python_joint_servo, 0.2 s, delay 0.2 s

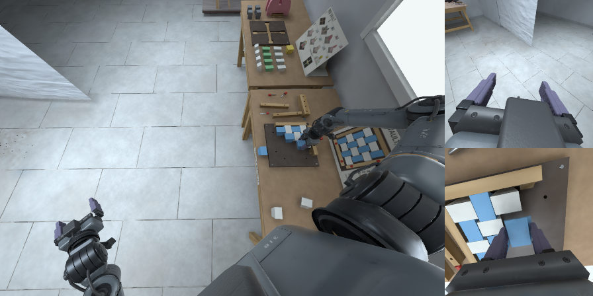R joints -13 86 -44 83 -33 2 31, 203 -638 89, 0 0 -100, -81 58 0, 47. L joints -21 25 5 130 10 -50 13, 485 392 356, 86 25 -44, 20 -97 -17, 94. Torso joints 578. Base. Head -36 69. Camera 205 -33 926, 29 -21 -93, -59 -81 0
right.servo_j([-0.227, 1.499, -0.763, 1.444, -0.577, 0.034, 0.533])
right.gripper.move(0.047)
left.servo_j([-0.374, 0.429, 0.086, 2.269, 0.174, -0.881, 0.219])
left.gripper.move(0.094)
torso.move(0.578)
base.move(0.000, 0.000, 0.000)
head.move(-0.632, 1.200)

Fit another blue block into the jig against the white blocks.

right.servo_j([-0.188, 1.401, -0.760, 1.352, -0.608, 0.011, 0.459])
right.gripper.move(0.037)
